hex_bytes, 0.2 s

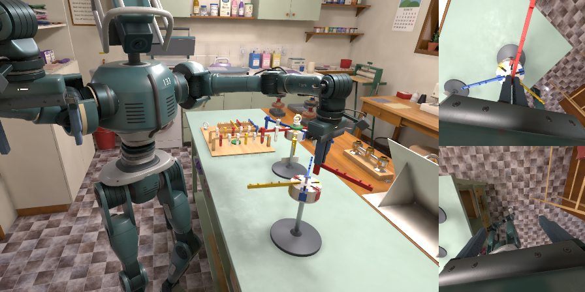R -328 221 456, 0 100 1, -93 0 -37, 110. L 293 356 663, 0 100 0, -80 0 -60, 5. Base. Camera 1511, 1 44 90, 100 -3 0

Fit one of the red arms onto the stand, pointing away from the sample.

80080080080080080000080B80687F800800800FFF800800800
